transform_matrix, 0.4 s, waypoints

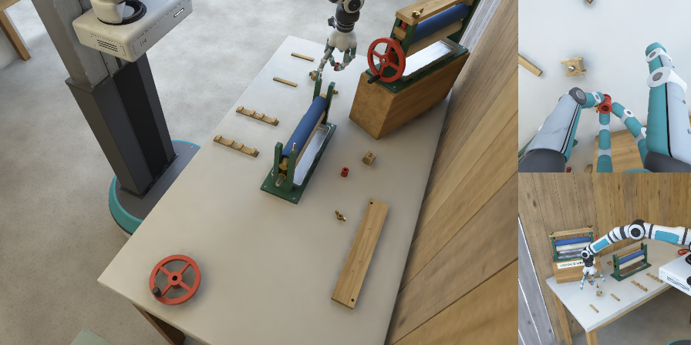R 643 414 88, 0 0 -100, 99 -16 0, 17, tips 0 -15 146, 92 -30 144, 10 14 146, -10 13 146, -88 -28 145. Base. Camera 889 -725 928, -27 53 -80, 89 45 0
matrix: 0.155 0.988 0.004 0.643 0.988 -0.155 0.003 0.414 0.003 0.004 -1.000 0.088; gripper: 0.017; thumb: 0.000 -0.015 0.146; index: 0.092 -0.030 0.144; middle: 0.010 0.014 0.146; ring: -0.010 0.013 0.146; little: -0.088 -0.028 0.145
base: 0.000 0.000 0.000

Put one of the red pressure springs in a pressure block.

matrix: 0.539 0.842 0.006 0.578 0.842 -0.539 0.000 0.406 0.003 0.005 -1.000 0.086; gripper: 0.002; thumb: 0.000 -0.005 0.140; index: 0.091 -0.030 0.145; middle: 0.005 0.007 0.141; ring: -0.004 0.007 0.142; little: -0.089 -0.028 0.145
